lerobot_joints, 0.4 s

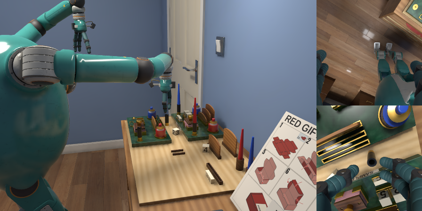R joints 84 30 -63 54 78 -90 -3, 592 -127 107, 0 0 -100, 75 66 0, 32, tips 0 -25 146, 12 24 146, -12 24 146. L joints 97 79 -50 112 -63 112 -27, 358 253 383, 0 -1 -100, 0 -100 1, 126, tips 0 75 145, 12 -74 147, -12 -74 147. Torso joints 485. Base. Camera -181 -1047 507, 59 75 -31, 78 -62 -3
{"right_j1.pos": 83.5, "right_j2.pos": 30.3, "right_j3.pos": -62.5, "right_j4.pos": 53.8, "right_j5.pos": 78.2, "right_j6.pos": -90.4, "right_j7.pos": -2.9, "right_grip.pos": 25, "right_thumb_x.pos": 0.0, "right_thumb_y.pos": -24.9, "right_thumb_z.pos": 145.6, "right_index_x.pos": 11.5, "right_index_y.pos": 24.1, "right_index_z.pos": 146.5, "right_middle_x.pos": -11.5, "right_middle_y.pos": 24.0, "right_middle_z.pos": 146.4, "left_j1.pos": 96.8, "left_j2.pos": 78.5, "left_j3.pos": -49.7, "left_j4.pos": 111.5, "left_j5.pos": -63.0, "left_j6.pos": 111.7, "left_j7.pos": -27.1, "left_grip.pos": 100, "left_thumb_x.pos": 0.0, "left_thumb_y.pos": 75.1, "left_thumb_z.pos": 145.4, "left_index_x.pos": 11.5, "left_index_y.pos": -74.1, "left_index_z.pos": 146.5, "left_middle_x.pos": -11.5, "left_middle_y.pos": -74.1, "left_middle_z.pos": 146.5, "t1.pos": 484.8, "forward.pos": 0.0, "left.pos": 0.0, "turn_left.pos": 0.0}

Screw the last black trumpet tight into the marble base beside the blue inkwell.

{"right_j1.pos": 83.7, "right_j2.pos": 28.6, "right_j3.pos": -63.0, "right_j4.pos": 49.7, "right_j5.pos": 77.9, "right_j6.pos": -89.2, "right_j7.pos": -12.1, "right_grip.pos": 25, "right_thumb_x.pos": 0.0, "right_thumb_y.pos": -25.0, "right_thumb_z.pos": 145.5, "right_index_x.pos": 11.5, "right_index_y.pos": 24.5, "right_index_z.pos": 146.3, "right_middle_x.pos": -11.5, "right_middle_y.pos": 24.4, "right_middle_z.pos": 146.3, "left_j1.pos": 96.8, "left_j2.pos": 78.6, "left_j3.pos": -49.7, "left_j4.pos": 111.5, "left_j5.pos": -63.0, "left_j6.pos": 111.6, "left_j7.pos": -27.1, "left_grip.pos": 100, "left_thumb_x.pos": 0.0, "left_thumb_y.pos": 75.1, "left_thumb_z.pos": 145.4, "left_index_x.pos": 11.5, "left_index_y.pos": -74.1, "left_index_z.pos": 146.5, "left_middle_x.pos": -11.5, "left_middle_y.pos": -74.1, "left_middle_z.pos": 146.5, "t1.pos": 484.8, "forward.pos": -0.1, "left.pos": -0.1, "turn_left.pos": 0.0}
